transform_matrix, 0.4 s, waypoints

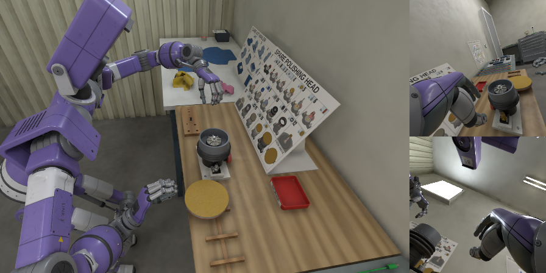R 364 -239 100, 97 24 0, 0 0 100, 25, tips 15 27 125, 21 67 125, 4 67 125, -12 68 121. L 540 102 198, -1 -42 -91, -56 75 -34, 38, tips 15 -21 124, 21 -73 125, 4 -73 125, -12 -74 122. Base. Camera 369 -699 703, 15 75 -65, 98 -17 3
right matrix: -0.238 -0.001 0.971 0.364 0.971 0.003 0.238 -0.239 -0.003 1.000 0.000 0.100; gripper: 0.025; thumb: 0.015 0.027 0.125; index: 0.021 0.067 0.125; middle: 0.004 0.067 0.125; ring: -0.012 0.068 0.121
left matrix: -0.828 -0.560 -0.005 0.540 -0.507 0.753 -0.419 0.102 0.239 -0.344 -0.908 0.198; gripper: 0.038; thumb: 0.015 -0.021 0.124; index: 0.021 -0.073 0.125; middle: 0.004 -0.073 0.125; ring: -0.012 -0.074 0.122
base: 0.000 0.000 0.000

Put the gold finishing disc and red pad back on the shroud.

right matrix: -0.204 0.004 0.979 0.373 0.979 0.000 0.204 -0.256 0.001 1.000 -0.004 0.033; gripper: 0.026
left matrix: -0.828 -0.560 -0.006 0.540 -0.507 0.754 -0.418 0.101 0.239 -0.344 -0.908 0.198; gripper: 0.037
